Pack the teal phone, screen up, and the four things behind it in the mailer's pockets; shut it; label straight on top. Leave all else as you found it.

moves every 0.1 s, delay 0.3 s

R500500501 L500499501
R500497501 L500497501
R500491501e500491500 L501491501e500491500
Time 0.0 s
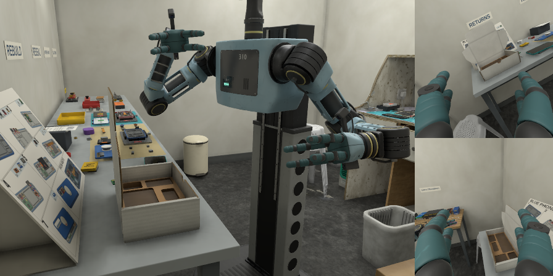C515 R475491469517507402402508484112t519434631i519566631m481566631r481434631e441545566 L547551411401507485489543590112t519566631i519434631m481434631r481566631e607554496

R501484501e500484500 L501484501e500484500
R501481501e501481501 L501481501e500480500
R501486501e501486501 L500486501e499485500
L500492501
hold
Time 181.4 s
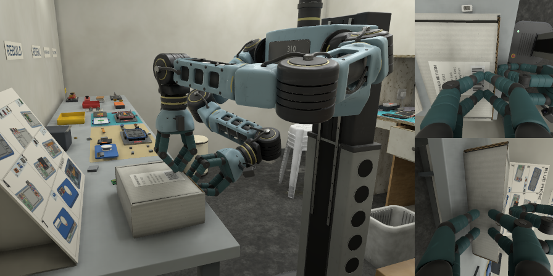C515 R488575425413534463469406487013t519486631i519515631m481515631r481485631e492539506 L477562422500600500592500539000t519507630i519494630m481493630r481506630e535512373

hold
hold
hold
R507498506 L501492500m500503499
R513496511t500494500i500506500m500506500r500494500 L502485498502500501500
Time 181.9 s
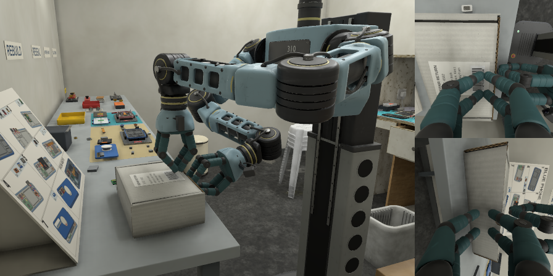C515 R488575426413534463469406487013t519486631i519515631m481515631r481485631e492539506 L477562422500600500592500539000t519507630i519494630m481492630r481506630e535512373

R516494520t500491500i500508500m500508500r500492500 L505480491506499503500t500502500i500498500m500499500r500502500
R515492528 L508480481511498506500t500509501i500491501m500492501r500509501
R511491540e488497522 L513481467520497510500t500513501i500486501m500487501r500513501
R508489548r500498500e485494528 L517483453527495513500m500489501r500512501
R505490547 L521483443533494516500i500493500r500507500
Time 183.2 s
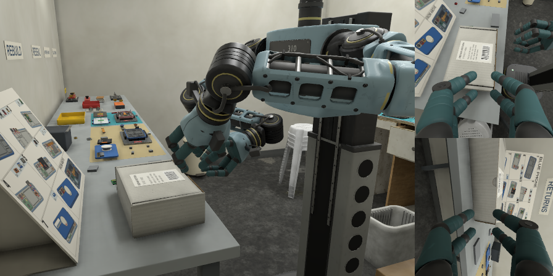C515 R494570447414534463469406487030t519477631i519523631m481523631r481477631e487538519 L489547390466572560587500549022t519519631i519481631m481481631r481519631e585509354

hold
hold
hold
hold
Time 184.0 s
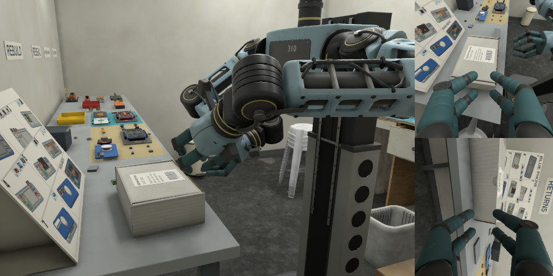C515 R494570447413534463469406487030t519477631i519523631m481523631r481477631e487538519 L490546386460564565586500552020t519518631i519482631m481482631r481518631e588508354

hold
hold
hold
hold
hold
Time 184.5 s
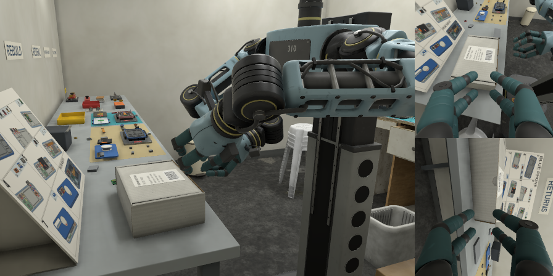C515 R494570447413534463469406487030t519477631i519523631m481523631r481477631e487538519 L490546386460564565586500552020t519518631i519482631m481482631r481518631e588508354

done
